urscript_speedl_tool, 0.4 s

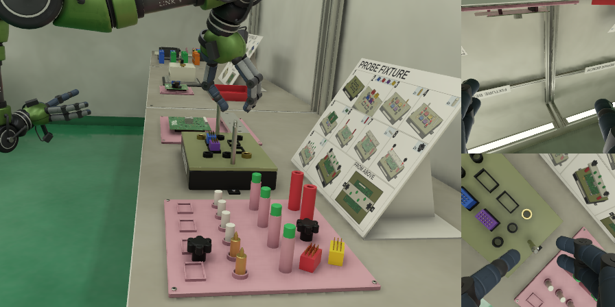R 21 158 895, 29 95 12, 85 -20 -49, 41, tips 0 -29 145, 12 29 146, -12 29 146. L -413 246 1277, 86 -31 41, -47 -13 87, 126, tips 0 75 145, 12 -74 147, -12 -74 147. Base. Camera 325, 2 28 96, 100 -6 0

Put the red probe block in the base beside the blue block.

speedl(in_tool([-0.079, 0.064, 0.012, -0.39, 0.19, -1.28]), a=5) # right
rq_move(172) # right
set_thumb([0.000, 0.000, 0.000]) # right
set_index([0.000, 0.000, 0.000]) # right
set_middle([0.000, 0.000, 0.000]) # right
speedl(in_tool([-0.001, 0.000, -0.001, 0.00, 0.00, 0.00]), a=5) # left
rq_move(0) # left
set_thumb([0.000, 0.000, 0.000]) # left
set_index([0.000, 0.000, 0.000]) # left
set_middle([0.000, 0.000, 0.000]) # left
set_base([0.000, 0.000, 0.000])
